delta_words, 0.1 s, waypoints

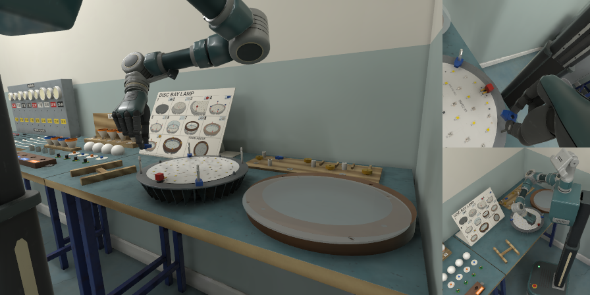R -206 116 651, 9 100 -1, -9 -1 -100, 3, tips 16 34 124, 16 60 125, 7 45 63, -10 43 56, -22 42 51. Base. Camera 249, -1 21 98, 100 5 0

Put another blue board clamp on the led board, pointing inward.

R left 16 down 6 near 7 ccw 11 close 3t500512497i501489496m500500500r500500500l501500501 B499501500
